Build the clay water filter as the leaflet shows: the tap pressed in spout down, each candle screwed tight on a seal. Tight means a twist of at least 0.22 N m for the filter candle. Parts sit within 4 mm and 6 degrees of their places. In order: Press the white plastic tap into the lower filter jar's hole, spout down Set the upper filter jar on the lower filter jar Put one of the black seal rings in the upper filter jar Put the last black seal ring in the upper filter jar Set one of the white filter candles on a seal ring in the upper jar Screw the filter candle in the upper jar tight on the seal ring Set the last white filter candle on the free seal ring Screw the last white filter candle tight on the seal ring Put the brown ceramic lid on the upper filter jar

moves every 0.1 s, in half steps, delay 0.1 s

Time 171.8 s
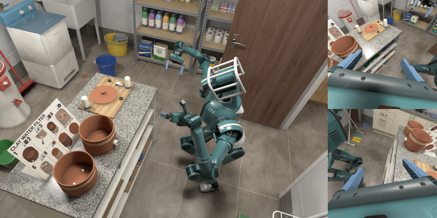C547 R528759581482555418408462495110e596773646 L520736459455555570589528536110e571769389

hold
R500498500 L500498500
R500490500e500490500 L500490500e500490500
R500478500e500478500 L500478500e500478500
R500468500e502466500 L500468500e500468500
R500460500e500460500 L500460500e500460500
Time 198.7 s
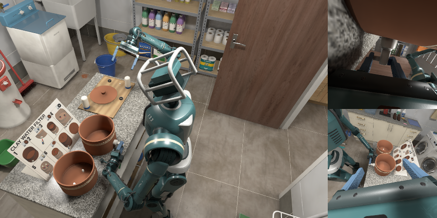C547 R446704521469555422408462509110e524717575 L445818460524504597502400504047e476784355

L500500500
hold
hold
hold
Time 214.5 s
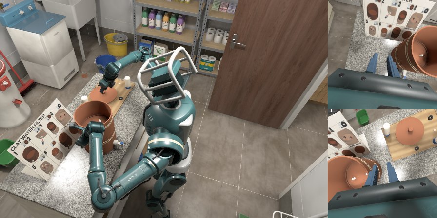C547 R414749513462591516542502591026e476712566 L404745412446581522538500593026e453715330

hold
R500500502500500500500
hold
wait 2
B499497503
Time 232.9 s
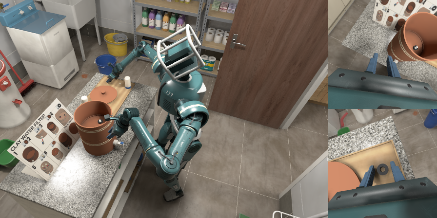C547 R393828634447582522538500593045e474729612 L438745425442582502504500600026e514716365

hold
hold
hold
hold
hold
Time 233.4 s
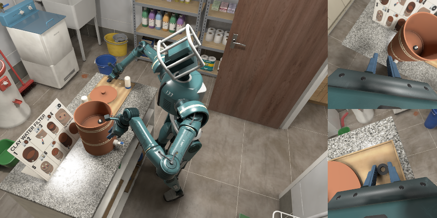C547 R393828634446582522537500593030e474729612 L438745425442582502504500600026e514716365

hold
R502488498
R507472495
R514448493
R517432485500498500500
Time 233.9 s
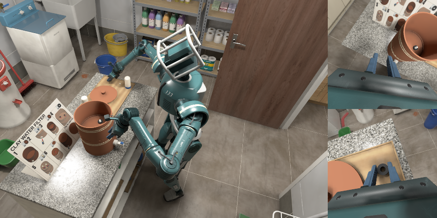C547 R394825633447582522537500593030e476728613 L438745425442582502504500600026e514716365

R518422471500494500500
R516422454500492500500
R511424437500488500500
R508428422500484500500
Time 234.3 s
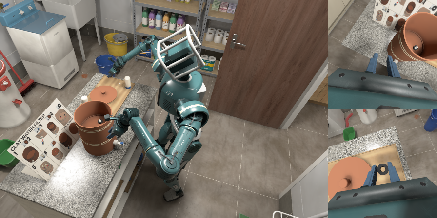C547 R398808625446582520533499594030e488721619 L438745425442582502504500600026e514716365

R506434415498484500500
R504436411498482502500
R504436411498482502500e520500504
R504436411500482500500
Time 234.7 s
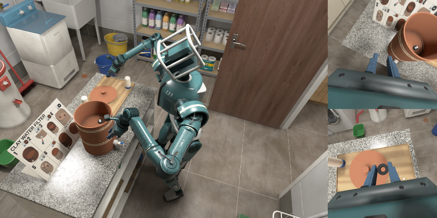C547 R400794607443581512521500598030e496717620 L438745425442582502504500600026e514716365

R505438409500482500500
R505442407498482500500
R505444407498480500500
R506444405500480500500
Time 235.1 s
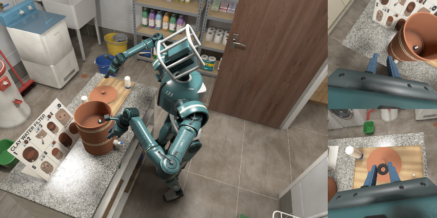C547 R401780587442581504508501600030e497717621 L438745425442582502504500600026e513716365

R504446405500480502500
R504448403498480502500
R506452401498478502500
R507454399500478502500
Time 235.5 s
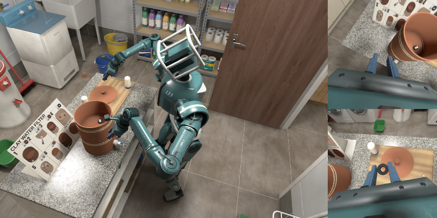C547 R402769567442581494492502600030e492718620 L438745425442582502504500600026e513716365

R505456397500478502500
R505458397500478502500
R505462397500476502500
R508464395500476502500e429500467
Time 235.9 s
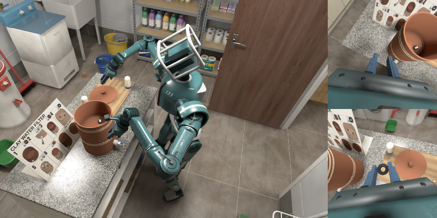C547 R404759545442580484476501597030e480720616 L438745425442582502504500600026e513716365

R508468395500476502500e425494460
R506472393500476500500e422494451
R506476393500476500500e422496445
R508478393500474500500e427494438
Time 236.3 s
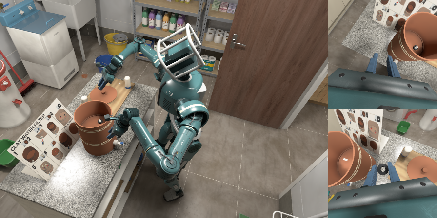C547 R405753522446580474459501591030e464720607 L438746425442582502504500600026e514715365

R508480393502474500500e430492432 Le500498502
R509484391502474500500e434490425
R509488389502476500500
R509490391500476498500
